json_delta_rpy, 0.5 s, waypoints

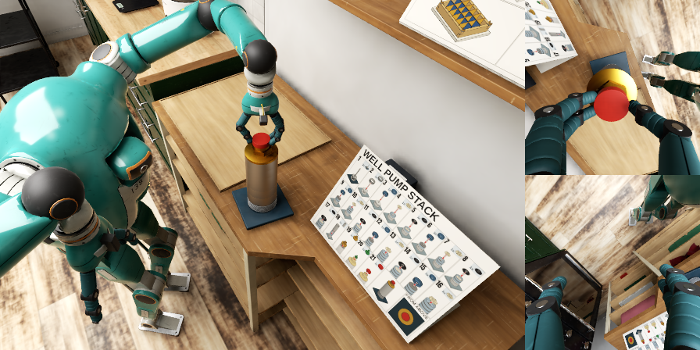R 254 -360 1136, 0 -1 -100, 0 100 -1, 126, tips 0 -75 146, 12 74 147, -12 74 147. L 480 69 1098, 0 -2 -100, -99 -15 0, 41, tips 0 29 145, 12 -29 146, -12 -29 146. Base. Camera 558 -613 1730, -7 66 -75, 99 10 -1

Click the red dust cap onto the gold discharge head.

{"right": {"position": {"x": 0.5, "y": 0.7, "z": 0.3}, "rotation": {"roll": 0.0, "pitch": 0.1, "yaw": 0.0}}, "left": {"position": {"x": -0.3, "y": 0.0, "z": 1.9}, "rotation": {"roll": 0.8, "pitch": -0.2, "yaw": 0.0}, "grip": 0.48, "thumb": {"thumb_x": 0.0, "thumb_y": 11.9, "thumb_z": 0.1}, "index": {"index_x": 0.0, "index_y": -11.0, "index_z": 0.2}, "middle": {"middle_x": 0.0, "middle_y": -11.2, "middle_z": 0.2}}, "base": {"forward": -0.1, "left": -0.5, "turn_left": 0.0}}
